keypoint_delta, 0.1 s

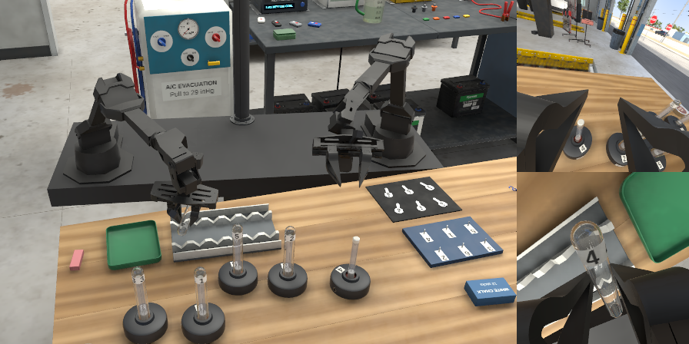R -166 789 989, -5 97 24, -99 -8 11, 21. L 194 603 885, -5 37 -93, -100 -1 5, 38. Camera 1713, 1 55 84, 100 -1 0

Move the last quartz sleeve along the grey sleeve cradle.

R518490509496504477509503494
